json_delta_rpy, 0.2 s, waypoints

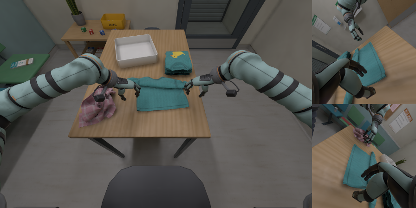R 476 -171 901, 0 0 -100, 36 93 0, 41, tips 13 13 104, 18 66 105, 3 66 105. L 458 112 902, 0 1 -100, -42 91 1, 42, tips 13 -12 104, 18 -66 106, 3 -67 106. Base. Head 0 48. Camera 156 0 1318, 54 0 -84, 0 -100 0

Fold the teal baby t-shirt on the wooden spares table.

{"right": {"position": {"x": -3.2, "y": 6.0, "z": -11.5}, "rotation": {"roll": 0.0, "pitch": 0.0, "yaw": 8.7}, "thumb": {"thumb_x": 0.1, "thumb_y": -0.3, "thumb_z": 0.0}, "index": {"index_x": 0.0, "index_y": 0.2, "index_z": 0.0}, "middle": {"middle_x": 0.0, "middle_y": 0.1, "middle_z": 0.0}}, "left": {"position": {"x": -5.8, "y": -10.4, "z": -10.9}, "rotation": {"roll": 0.0, "pitch": 0.1, "yaw": -7.6}, "grip": 0.51, "thumb": {"thumb_x": 0.1, "thumb_y": -0.1, "thumb_z": 0.0}, "index": {"index_x": 0.0, "index_y": -0.2, "index_z": 0.0}, "middle": {"middle_x": 0.0, "middle_y": 0.4, "middle_z": 0.0}}}
